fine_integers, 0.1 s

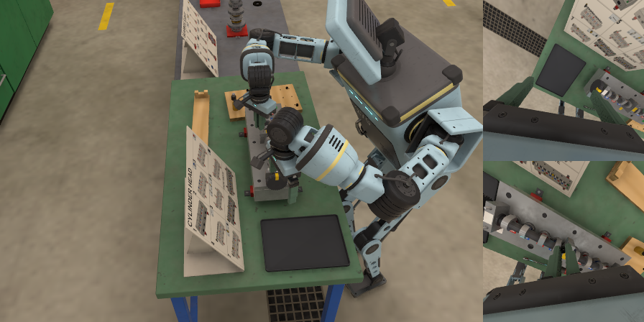R 463 -161 214, 0 0 -100, 43 -90 0, 9. L 550 212 338, 0 0 -100, 0 -100 0, 110. Base. Camera 895 898 1229, -22 -66 -72, -93 36 -4
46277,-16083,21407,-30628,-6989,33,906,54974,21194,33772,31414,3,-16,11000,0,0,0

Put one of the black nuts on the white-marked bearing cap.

47750,-9529,21407,-30513,-7271,-93,0,54961,21196,33814,31405,3,-1,11000,2,-3,0
